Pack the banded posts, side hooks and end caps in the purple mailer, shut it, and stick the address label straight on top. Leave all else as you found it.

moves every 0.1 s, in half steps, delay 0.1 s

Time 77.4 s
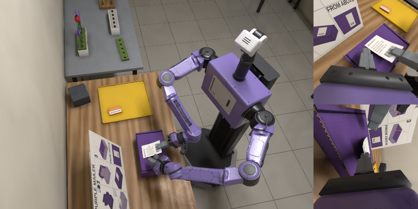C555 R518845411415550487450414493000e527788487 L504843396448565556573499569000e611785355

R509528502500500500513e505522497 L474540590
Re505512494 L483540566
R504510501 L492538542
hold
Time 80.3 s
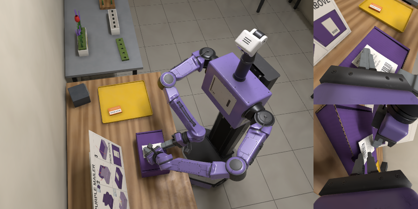C555 R525845416415550486450413492013e527786486 L500850411452564560578500563000e604790360

R492432609500502500540 L540492504
R479432622500502500540e456432593 L555494508
R475436626502502501540e457440607 L551506507
R475444621502502501539 L536518506
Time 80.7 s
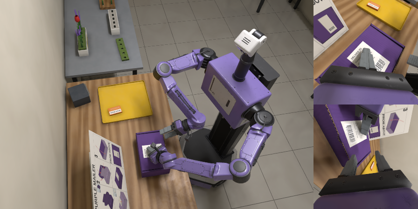C555 R523835433415550486450414493084e520775500 L507849412452564560578500563000e609787356

R476456599 L519522502
R479468573 L507512501
R486482543 L513502503
R491492521 L522492502
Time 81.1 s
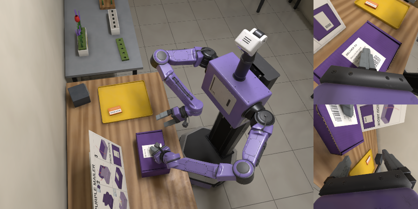C555 R521829447414550486451413492094e517770513 L509850412452564560578500563000e611787355

L540492504
L553494507
L551508507
L536518506
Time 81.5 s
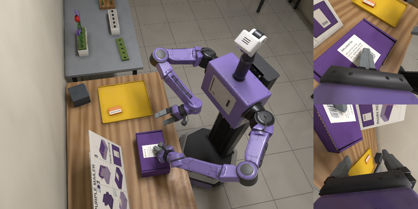C555 R520828447414550487451413492094e517769514 L516849413452564560578500563000e616785353

L517520504
hold
hold
hold
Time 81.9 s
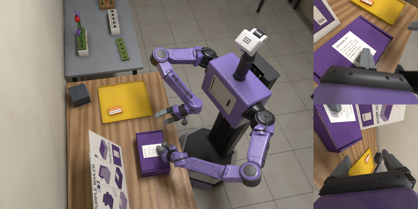C555 R520828448414550487451413492094e517769514 L518850414452564560578500563000e618786352

hold
L500494490
L502472481
L507440459
L516414439500500500540
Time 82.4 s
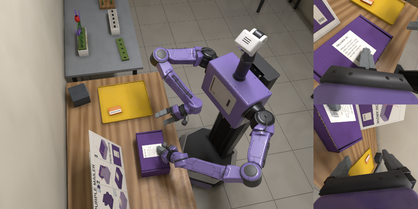C555 R520829447414550487451413492094e517769514 L519849412452564560578500563000e620784351

L530412411500500500540e562464481
L541422392500500500540
L544436379500500500540
L545446377500502500540
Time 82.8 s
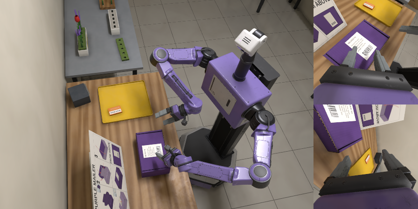C555 R520828447414550487451413492094e517769514 L523836398452564559578500563066e631779348

L539456398500502500514
L530468424
L518480455
hold
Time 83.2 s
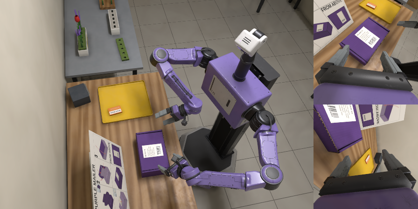C555 R520828447414550487451413492094e517769514 L529829383452564560578500563094e638778347

L502498491
hold
hold
hold
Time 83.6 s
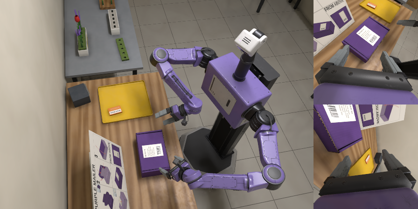C555 R520828447414550487451413492094e517769514 L530828381452564560578500562094e639778347

hold
hold
hold
hold
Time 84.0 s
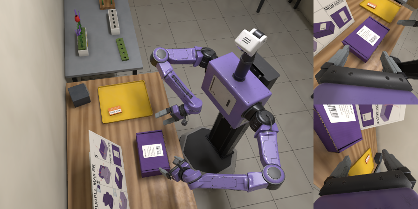C555 R520828447414550487451413492094e517769514 L530828381452564560578500562094e639778347

hold
hold
hold
hold
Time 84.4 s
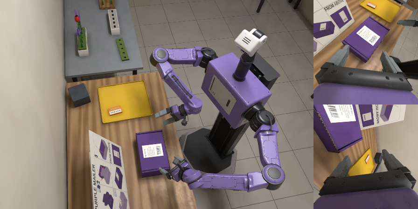C555 R520828447414550487451413492094e517769514 L530828381452564560578500562094e639778347

done
